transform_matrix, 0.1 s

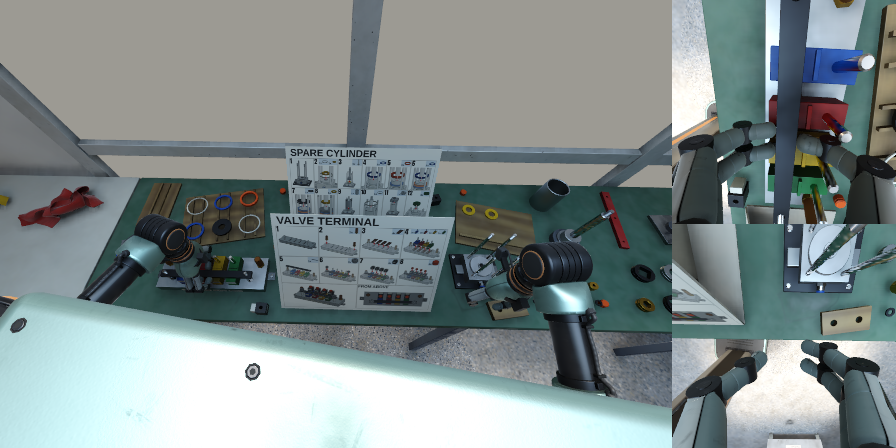R 340 -308 143, -1 0 -100, 21 -98 0, 36, tips 0 -27 145, 12 27 147, -12 26 147. L 314 409 62, -2 0 -100, 99 15 -2, 19, tips 0 21 129, 12 -16 131, -12 -16 131. Base. Camera 118 11 788, 50 8 -86, 17 -99 0
right matrix: 0.978 0.209 -0.006 0.340 0.209 -0.978 -0.001 -0.308 -0.006 0.000 -1.000 0.143; gripper: 0.036; thumb: 0.000 -0.027 0.145; index: 0.012 0.027 0.147; middle: -0.012 0.026 0.147
left matrix: -0.147 0.989 -0.022 0.314 0.989 0.147 -0.003 0.409 0.001 -0.022 -1.000 0.062; gripper: 0.019; thumb: 0.000 0.021 0.129; index: 0.012 -0.016 0.131; middle: -0.012 -0.016 0.131
base: 0.000 0.000 0.000

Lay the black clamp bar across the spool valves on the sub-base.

right matrix: 1.000 0.011 -0.007 0.367 0.011 -1.000 0.000 -0.363 -0.007 0.000 -1.000 0.155; thumb: 0.000 -0.027 0.146; index: 0.012 0.026 0.147
left matrix: -0.147 0.989 -0.022 0.314 0.989 0.147 -0.004 0.409 0.000 -0.022 -1.000 0.066; gripper: 0.031; thumb: 0.000 0.026 0.129; index: 0.012 -0.023 0.131; middle: -0.012 -0.023 0.131
